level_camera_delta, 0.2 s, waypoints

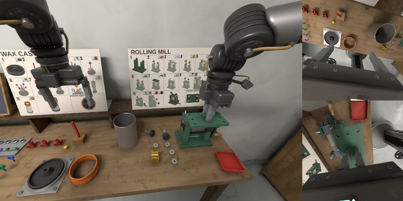R 212 270 336, 1 100 1, 9 1 -100, 16. L -268 205 322, 0 100 0, 100 0 10, 110. Base. Camera 498, 0 52 86, 100 0 0

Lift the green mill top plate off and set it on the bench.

R496554478499500500485 L500501501 B500500500
